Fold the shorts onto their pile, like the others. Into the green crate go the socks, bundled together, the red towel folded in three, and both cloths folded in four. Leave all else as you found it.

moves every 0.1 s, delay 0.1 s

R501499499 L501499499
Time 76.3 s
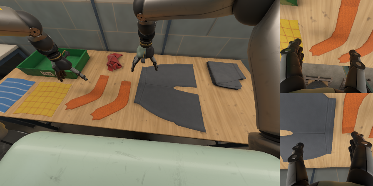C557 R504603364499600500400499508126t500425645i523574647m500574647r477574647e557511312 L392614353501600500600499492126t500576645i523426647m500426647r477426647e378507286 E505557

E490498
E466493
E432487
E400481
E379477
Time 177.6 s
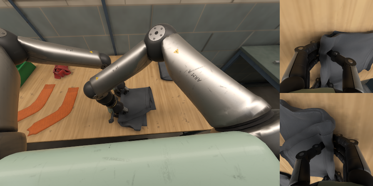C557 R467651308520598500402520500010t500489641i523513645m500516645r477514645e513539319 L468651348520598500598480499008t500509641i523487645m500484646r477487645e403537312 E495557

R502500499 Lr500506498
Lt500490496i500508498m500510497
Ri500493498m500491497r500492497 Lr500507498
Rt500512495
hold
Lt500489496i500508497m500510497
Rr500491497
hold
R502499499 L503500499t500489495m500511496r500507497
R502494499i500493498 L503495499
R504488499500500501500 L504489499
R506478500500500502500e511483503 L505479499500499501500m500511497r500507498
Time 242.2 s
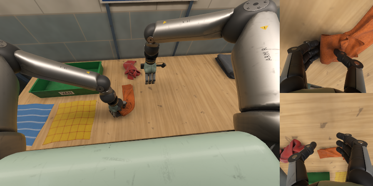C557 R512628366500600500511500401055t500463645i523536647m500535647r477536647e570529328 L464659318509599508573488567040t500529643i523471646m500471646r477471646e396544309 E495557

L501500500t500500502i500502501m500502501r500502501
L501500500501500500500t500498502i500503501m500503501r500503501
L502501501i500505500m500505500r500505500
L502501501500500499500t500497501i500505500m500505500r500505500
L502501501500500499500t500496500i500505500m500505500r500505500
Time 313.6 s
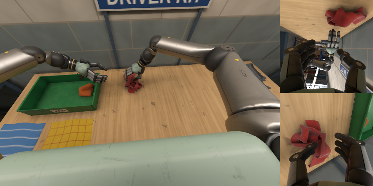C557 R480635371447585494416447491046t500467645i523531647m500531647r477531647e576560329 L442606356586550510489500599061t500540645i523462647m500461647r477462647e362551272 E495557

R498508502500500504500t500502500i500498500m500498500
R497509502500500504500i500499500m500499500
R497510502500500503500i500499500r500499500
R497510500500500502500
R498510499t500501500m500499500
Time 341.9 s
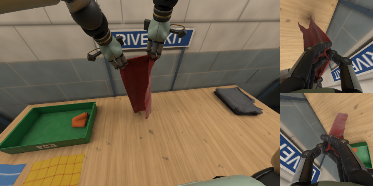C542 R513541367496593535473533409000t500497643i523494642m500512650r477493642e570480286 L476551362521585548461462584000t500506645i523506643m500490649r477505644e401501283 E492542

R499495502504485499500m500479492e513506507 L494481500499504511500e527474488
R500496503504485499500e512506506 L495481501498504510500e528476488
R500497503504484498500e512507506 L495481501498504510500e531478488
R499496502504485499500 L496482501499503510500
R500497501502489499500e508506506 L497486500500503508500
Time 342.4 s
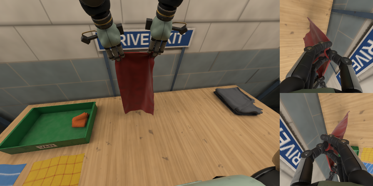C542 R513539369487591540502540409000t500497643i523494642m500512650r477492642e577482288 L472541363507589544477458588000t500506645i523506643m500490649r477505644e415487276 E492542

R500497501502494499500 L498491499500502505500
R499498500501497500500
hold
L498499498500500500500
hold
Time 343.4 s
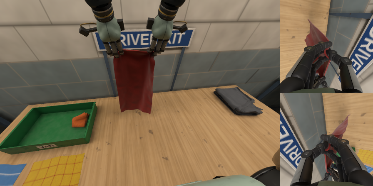C542 R513538369484590540510542410000t500497643i523494642m500512650r477492642e580484289 L472538363503590544482458589000t500506645i523506643m500490649r477505644e421484275 E492542

hold
hold
hold
hold
hold
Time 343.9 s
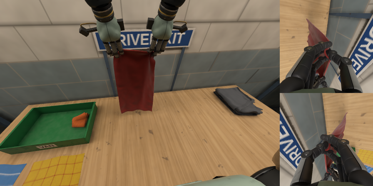C542 R513538369484590540510542410000t500497643i523494642m500512650r477492642e580484289 L472538363503590544482458589000t500506645i523506643m500490649r477505644e421484275 E492542

hold
hold
R497500504501500500500 L497499503
R494500510 L493499509502499500500
R491501517502501500500 L489501517503499501500
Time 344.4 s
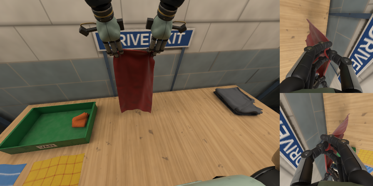C542 R512539371483590541510543410000t500497643i523494642m500512650r477492642e579484290 L471538365503590544481457588000t500506645i523506643m500490649r477505644e421484275 E492542

R488501523504501500500 L486502523503500501500
R487502526504500500500 L486503525503500500500
R487503525504500501500 L486503526504500500500
R488504525505501501500 L486504525505499501500
R488504525505501501500 L487505524505499501500
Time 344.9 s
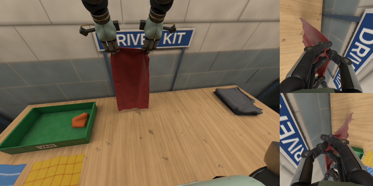C542 R505540384483587546509548413000t500497643i523494642m500512650r477492642e571486295 L464540378502587549481452586000t500506645i523506643m500490649r477505644e422487279 E492542

R489505524505500501500 L488506524504500501500
R489507524504500500500 L488507525504500500500
R490510524505501500500 L488510524505499500500
R490514521505501501500 L488514521505499501500
R495519509504500501500e499508508 L493519508504500501500e492508505
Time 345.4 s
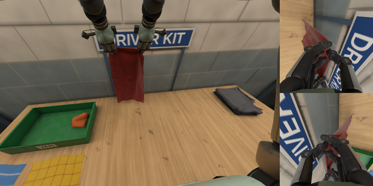C542 R499545398483583553507554416000t500497643i523494642m500512650r477492642e563490302 L458545392500583555481446582000t500506645i523506643m500490649r477505644e422492285 E492542

R500522495503500500500 L499522494503500500500e486505500
R503519481501500500500 L502520481501500500500
R505516475499500500500 L503516474499500500500
R505513473498500500500 L504513472498500499500
R506512472497500500500 L504512472497500499500
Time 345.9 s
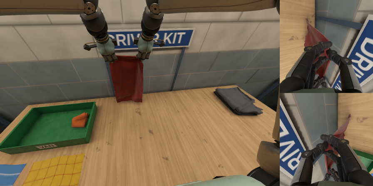C542 R499556393482582554507556417000t500497643i523494642m500512650r477492642e568492304 L458556386499582557482444581000t500506645i523506643m500490649r477505644e415494284 E492542

R505512472496500500500 L503512472496500499500
R505513472496500499500 L504513473496501499500
R505514473497500499500 L504514473497501499500
R505515473497500499500 L503515472497500500500
R505516473496500499500 L503515473497500500500e494500496
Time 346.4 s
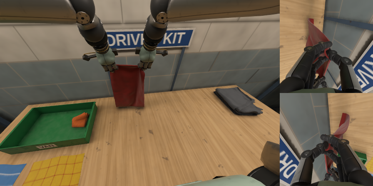C542 R501563378483585549508551414000t500497643i523494642m500512650r477492642e575492302 L460563372501585552481449584000t500506645i523506643m500490649r477505644e408494281 E492542

R505517473496500500500 L504517473496500499500e494501497
R505517474497500500500 L503518474496500499500
R505518475497499499500e507501499 L503518475497500500500
R504519476496499499500 L503519476497500500500
R504519476 L503519476496501499500
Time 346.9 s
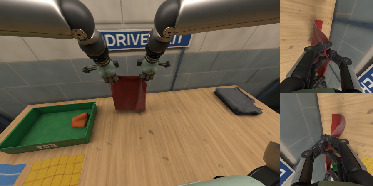C542 R503573365483588544509546412000t500497643i523494642m500512650r477492642e581493301 L462573359501588547481454587000t500506645i523506643m500490649r477505644e404495279 E492542

R504520476497500499500 L503520476496501499500
R504520478496500499500 L503520477497500499500
R503515483 L502515482498500500500
R502509489 L501510489498500500500
R502504494499500500500 L500504494
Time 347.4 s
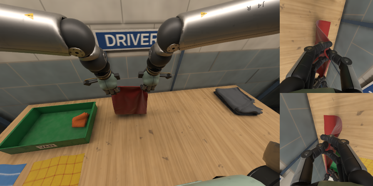C542 R505583355484590540510541410000t500497643i523494642m500512650r477492642e584496302 L464582349503590543482458589000t500506645i523506643m500490649r477505644e401497280 E492542

R501501497
hold
hold
hold
E501501
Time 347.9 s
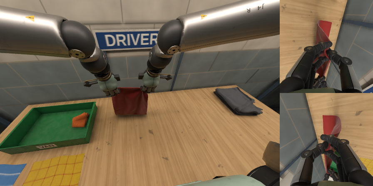C542 R505584355484591539510541409000t500498643i523494642m500512650r477492642e584496302 L464583348503591542481459589000t500506645i523506643m500490649r477505644e401498280 E492542

E504514
E508535
E512552
E511550
hold
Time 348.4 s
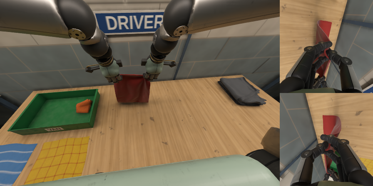C551 R509581356485591539507541409000t500498643i523494642m500512650r477492642e586494301 L468581351504591542485459590000t500505645i523506643m500490649r477505644e402495285 E494550

hold
hold
hold
hold
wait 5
R501499493499500500500 L500500493
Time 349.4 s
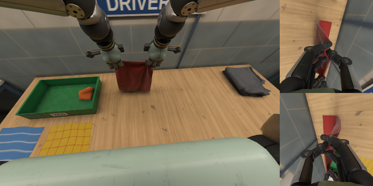C555 R511580357486591540505541409000t500498643i523494642m500512650r477492642e587492300 L470579352505591542486459590000t500505645i523506643m500490649r477505644e403494288 E495555

R502499487498500500500 L501500487498500500500
R503499479497500500500e503497494 L501500479497500500500e498497495
R503500474496500499500 L502500474496501499500e496496493
R503501471495499499500 L502501470495501499500
R503503471495499499500 L502502471495500499500
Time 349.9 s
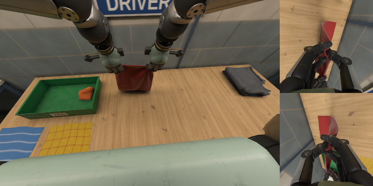C555 R512580348487593535506536407000t500498643i523494642m500513650r477492642e589491298 L471580343506593537487464592000t500505645i523506643m500490649r477505644e402493286 E495555

R504504472495500499500 L502504472494500500500
R504505472494500500500 L502506472493501500500
R504507473493499500500 L503507473493501499500
R503510474492499499500 L503510473493501499500
R503514476492500499500e499503503 L502515476492501499500
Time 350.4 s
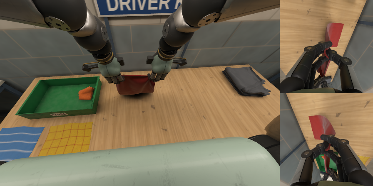C555 R514584333487596524508525404000t500498643i523494642m500513650r477492642e592492297 L472583329507596527487474596000t500505645i523506643m500489649r477505644e400493285 E495555

R502518480493499499500 L501519480492500499500
R502521483493499499500 L501521483493500499500e500508508
R502523484493499499500 L501523484493501499500
R502523485494499499500 L501523484494501499500
R502523484494499499500 L501524483494501500500
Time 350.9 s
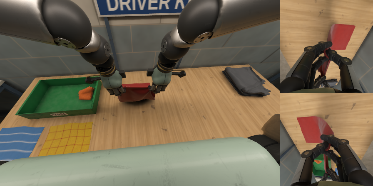C555 R515594324488599512509513401000t500498643i523494642m500513650r477492642e592495300 L473594320509599514488487598000t500505645i523506643m500489649r477505644e399497288 E495555

R502523483493500499500 L501523483493501500500
R502522482493500500500 L501522483492501499500
R502522482492499500500e497511511 L501522482492501499500
R502521483492499499500 L501521482492501499500
R502521482492499499500 L501522481492501499500
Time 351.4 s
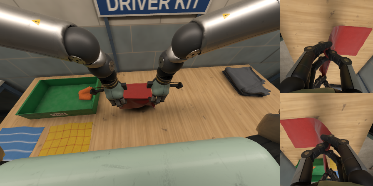C555 R515607315489599498510499401000t500498643i523494642m500513650r477492642e591501307 L474607311510599501490500599000t500505645i523506643m500489649r477505644e399504295 E495555

R502521482493499499500 L501522482492501499500e502514510
R503521482492499499500 L502522482492501499500
R503520483492499499500 L502520482493501499500
R502515487494499500500m500478491 L501515486495500499500
R501509491497500500500 L500509491496500500500
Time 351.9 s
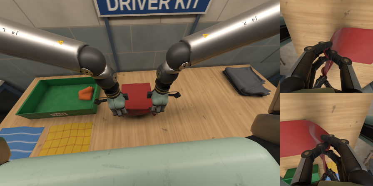C555 R517618306491598484512485402000t500498643i523494642m500513650r477492642e588508313 L475618302512598487491514599000t500505645i523506643m500489649r477505644e400512301 E495555

R500504495 L499504494
hold
hold
L500499499
hold
hold
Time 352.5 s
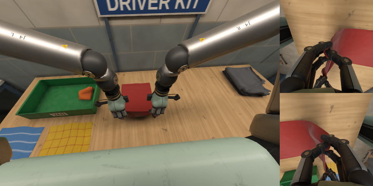C555 R517620305491598482512483402000t500498643i523494642m500513650r477492642e588510314 L475620300512598484491517598000t500505645i523506643m500489649r477505644e401514302 E495555

hold
R501502501498500500500 L499503501499500500500
R502506504497499500500 L499507505497500499500
R502511510495499499500 L499511510495500499500
R502514514494499499500 L499513514494501499500
R501514516493500499500e490510509 L498514516493501500500
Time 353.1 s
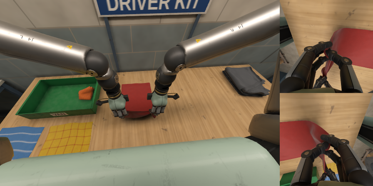C555 R517623307492597478513479403000t500498643i523494642m500513650r477491642e587513316 L475623303513597480492521597000t500505645i523506643m500489649r477505644e401517304 E495555

R500512517493500499500 L497512517493500500500
R499510518494499499500 L497510517494500499500
R499509519494499499500e489516511 L497509518494501499500
R499509519494499499500e491519511 L497510519494501500500
R499510519494500499500e488519511 L497510520494500500500
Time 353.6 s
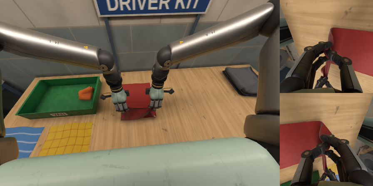C555 R517630317494594465514466407000t500498643i523494642m500513650r477491642e582519321 L475630312513594467494534594000t500505645i523506643m500489649r477505644e405524308 E495555

R499511519494500499500e484514510 L497510519494500499500
R499511519495499499500 L497510518495500499500
R498511518496499499500e482515509 L497511517495500500500
R498511518495500499500e484519509 L496511518495500500500
R499512518495500500500e480520509 L497512518495500500500
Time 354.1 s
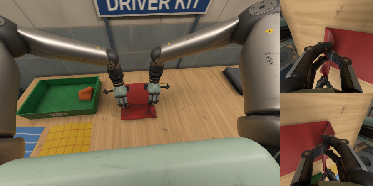C555 R516636327495589455514456411000t500498643i523494642m500513650r477491642e575527326 L474636322514589457495544590000t500505645i523506643m500489649r477505644e412529312 E495555

R500513518495500500500 L498513518495501500500
R499513516496499499500 L498513517496501500500
R499514516496499499500e474521507 L497513516496500499500e520521507
R499514515496500499500e473523506 L496514515496500499500e521523506
R499515515496500499500 L497515515495500500500e526525508
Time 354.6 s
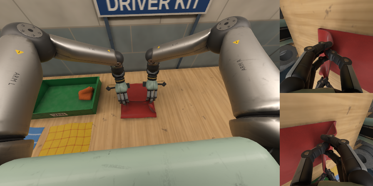C555 R514643336496585447515448416000t500498643i523494642m500513650r477491642e563537330 L472643332514585449497552585000t500505645i523506643m500489649r477505644e422537317 E495555

R499515515496499499500 L498515514496500500500e529525505
R500516514496500499500 L498516513496500500500
R499517513497500499500 L498517512497500500500
R499517511498499500500 L498517511497500500500
R500513507498499500500 L498513508
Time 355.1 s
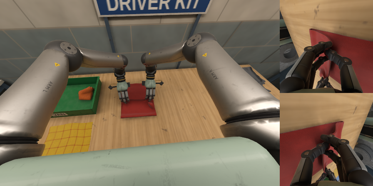C555 R514652344497580440514441421000t500498643i523494642m500513650r477491642e548547330 L472652339515580442498559580000t500505645i523506643m500489649r477505644e436549319 E495555

R500507504 L499507504
R500503501 L499503501500500500500
hold
hold
hold
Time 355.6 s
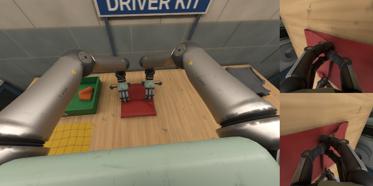C555 R513656347498578438515439422000t500498643i523494642m500513650r477491642e541552329 L471656342515578440498561579000t500505645i523506643m500489649r477505644e443554319 E495555

R501499503e489512497 L499499501
R501499506m500479491e482519496 L498499502
R500499503t500507495i500505501m500484493r500506502e486514497 L498499501t500489493i500496500m500513494r500498499
Rt500494500i500515503m500495495r500517504e493506498 Lt500502498i500486503m500503497r500488501
Rt500485502i500519504m500502496r500522504 Lt500512500i500481503m500496497r500483501
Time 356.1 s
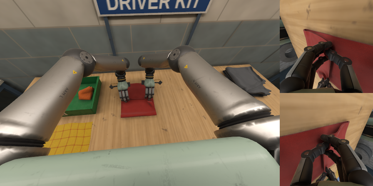C555 R513656348498578438515439422000t500498643i523495643m500513650r477492642e538556329 L471656343515578440498561579000t500505644i523505643m500489649r477504645e444554319 E495555

R501499498501500500500t500484503i500517503m500503497r500521504 Lt500513501i500480503m500496498r500482502
Rt500485502m500504498r500514502 Lt500513502i500488502m500495499
Rt500493501m500502500r500506501 Lt500506501i500495501m500497500r500494501
Rt500498500r500501500 Lt500502500m500499500r500499500
Rt500501500
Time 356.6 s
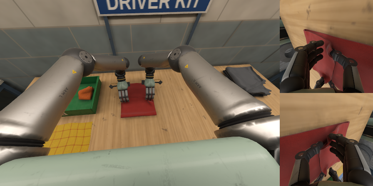C555 R514655349498579439515440422018t500481645i523515647m500516646r477516647e538556329 L471655343515579440498561579017t500518645i523484647m500484646r477484646e444553319 E495555

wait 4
L499499498
hold
hold
hold
R502500498502501500500 L498499498502500501500
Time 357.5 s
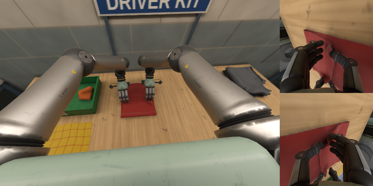C555 R514655349498579439515440422017t500482645i523516647m500516647r477516647e538556329 L471655343515579440498561579017t500518645i523484647m500484646r477484646e444553319 E495555

R503500499504501499500 L497500498504500502500
R506500500508500498500 L495500498507499502500
R506501500511500499500 L493499499509499503500
R506500502513501499500 L492499500510499503500
R506500503513501499500t500499500i500501500m500501500r500501500 L493500501510499503500t500501500i500499500r500499500e478496498
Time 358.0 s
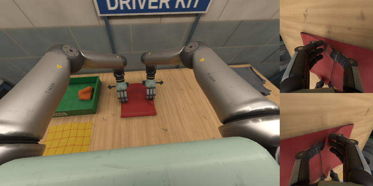C555 R516656350499587450513450414017t500482645i523516647m500516647r477516647e549553330 L468656344512585449495551586017t500518645i523484647m500484646r477484646e435550319 E495555

R506500505513501499500 L492500502510500503500e480499498
R505500507513501499500 L492500503510500503500m500499500e483495498
R505500508512501500500 L493499505510499503500e485494498
R506499509510500500500i500501500m500501500r500501500 L493498507510499503500t500501500i500499500r500499500
R506499510508500499500 L493499509509500502500
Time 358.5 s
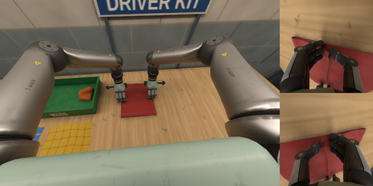C555 R519658355499596471511472405018t500481645i523517647m500517647r477517647e565549330 L464657347507594467491534594018t500519645i523483647m500483647r477483646e423547318 E495555

R505499512507500499500t500499500i500501500m500501500r500501500 L493499511508500502500t500501500i500499500m500499500r500499500
R503499512506500500500 L494498512508500502500i500499500
R502498512506500500500t500498500i500501500m500501500r500501500 L496497512508500502500t500502500i500498500m500498500r500498500
R501495511505500500500i500501500m500502500 L498495511506500501500
R499492510504500500500i500501500 L499493511505500500500
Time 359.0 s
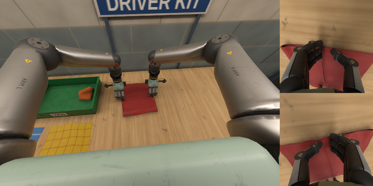C555 R520657362500599483511483402021t500480645i523518647m500518647r477519647e568547330 L461657354503598481490519598021t500520645i523481647m500481647r477481646e419544317 E495555

R499489510503500500500t500498500i500502500m500502500r500501500 L499491511505500500500t500502500i500498500m500498500r500498500
R499488509503500500500t500499500m500501500 L499489510504500501500
R499488508503500501500t500497500i500503500m500502500r500503500 L500489509504500501500t500503500i500498500m500498500r500498500
R499489507503500501500t500499500i500501500m500501500r500501500 L500489509504500500500t500502500
R499489508503500500500t500497500i500503500m500503500r500503500 L500490510504500501500t500503500i500497500m500497500r500497500
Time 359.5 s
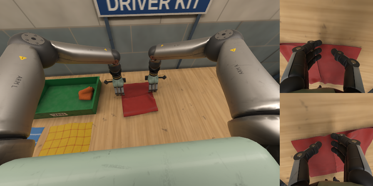C555 R520652368499599489511489401026t500478645i523521647m500521647r477521647e568544330 L461652360503599489490511599026t500523645i523479647m500479647r477479647e419541317 E495555

R497489509504500499500t500499500i500501500m500501500r500501500 L501490510504500501500t500501500i500498500m500498500r500498500
R496490509504500500500t500496500i500504500m500504500r500504500 L502491510504500501500t500503500i500496500m500496500r500496500
R496491508504500500500t500499500i500501500m500501500r500501500 L502491510504500501500t500501500i500499500m500499500r500499500
R496491508504500500500t500496500i500504500m500504500r500504500 L503491510505500501500t500504500i500496500m500496500r500496500
R495491507504500500500t500499500i500501500m500501500r500501500 L503491510504500501500t500502500i500499500m500499500r500499500
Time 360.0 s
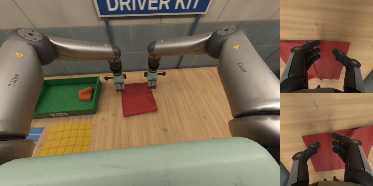C555 R518647373499600496511496401031t500475645i523524647m500524647r477524647e567541330 L461647367501600496490504599032t500525645i523476647m500476647r477476647e420538316 E495555

R495493505504500500500t500496500i500504500m500504500r500504500 L503493507503500501500t500504500i500497500m500497500r500497500
R497496502 L502495504
R499498500 L501497501501500500500
hold
hold
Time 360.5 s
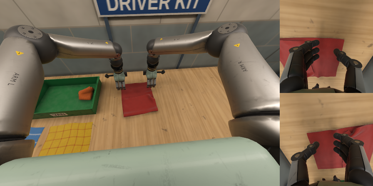C555 R517645376499600500511500401039t500471645i523528647m500528647r477528647e566539329 L462645370500600500490500599039t500529645i523473647m500473647r477472647e421537317 E495555

hold
hold
hold
R499499498
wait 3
R499500503 L500500502
R497501508499500499500i500499500m500499500r500499500 L501501506499499500500t500499500
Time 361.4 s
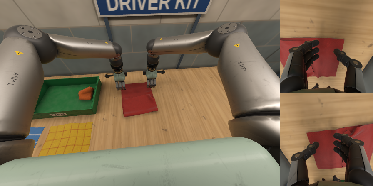C555 R516645376499600500511500401040t500471645i523528647m500528647r477528647e566539329 L462645370500600500490500599040t500530645i523472647m500472647r477472647e421537317 E495555

R494503514498499499500 L502503511498498500500
R493505518498498500500t500501500 L502505515498498500500i500501500m500501500
R493508519498498500500 L502508516498498500500r500501500
R494510518498498500500 L502510515498498500500e524524506
R495512517498498499500 L501512513498498499500e526529504
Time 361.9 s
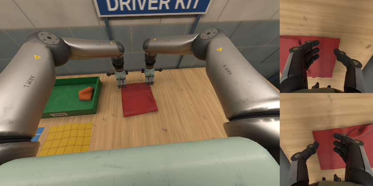C555 R513648384500600496513496401039t500471645i523527647m500527647r477527647e554544330 L463647377500600497487503599039t500529645i523473647m500473647r477472647e430542318 E495555

R496515515498498499500e456532495 L499515512498498499500e531530502
R496517511e464534493 L499517510499499500500
R499519507e471533493 L500519507
R500512505e479522493 L500512504
R500508500e487515494 L500508500
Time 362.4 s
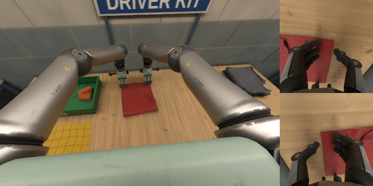C555 R512656391501600493515492401038t500471645i523527647m500527647r477527647e536557328 L463655383501600493484507599038t500529645i523473647m500473647r477473647e443554319 E495555

Re493510497
R501501497501500500500 L500501498
R501499497
L500499497
hold
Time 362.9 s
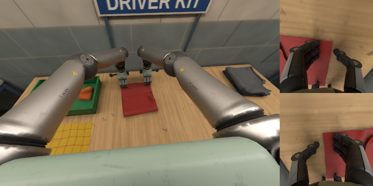C555 R511659392501600493516493401038t500471645i523527647m500527647r477527647e534560327 L463658384501600494484507599038t500529645i523473647m500473647r477473647e445558319 E495555

hold
hold
hold
R502499496
R502498495 L499499496
hold
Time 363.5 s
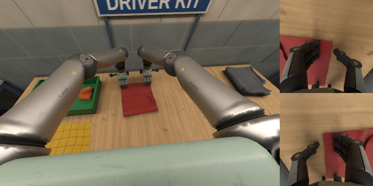C555 R511659392501600493516493401038t500471645i523527647m500527647r477527647e534560327 L463658384501600494484506599038t500529645i523473647m500473647r477473647e445557319 E495555

hold
hold
R501500497 L499500498
R501501497
L500500497
